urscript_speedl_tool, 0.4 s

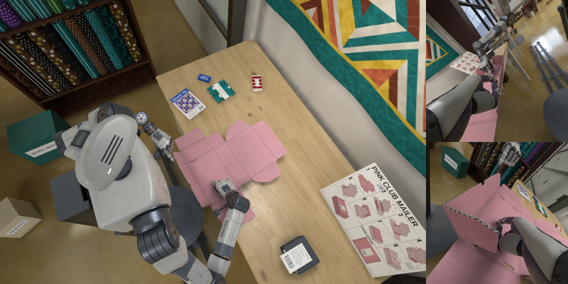R 15 1216 256, -3 100 5, -52 -5 85, 0, tips 33 78 95, 29 112 121, 5 41 64, -10 38 59, -22 37 54. L -258 1148 444, 24 95 -21, -70 32 64, 0, tips 33 -78 94, 29 -110 121, 6 -41 64, -10 -38 59, -22 -37 55. Base. Camera 2021, -2 92 40, 100 2 0

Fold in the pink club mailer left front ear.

speedl(in_tool([0.000, 0.000, 0.000, 0.00, 0.00, 0.00]), a=5) # right
rq_move(255) # right
set_thumb([0.000, 0.000, 0.000]) # right
set_index([-0.003, -0.007, 0.001]) # right
set_middle([0.000, 0.000, 0.000]) # right
set_ring([0.000, 0.000, 0.000]) # right
set_little([0.000, 0.000, 0.000]) # right
speedl(in_tool([-0.033, 0.063, 0.092, -0.18, 0.01, -0.01]), a=5) # left
rq_move(255) # left
set_thumb([0.000, 0.000, 0.000]) # left
set_index([0.000, 0.000, 0.000]) # left
set_middle([0.000, 0.000, 0.000]) # left
set_ring([0.000, 0.000, 0.000]) # left
set_little([0.000, 0.000, 0.000]) # left
set_base([0.000, 0.000, 0.000])
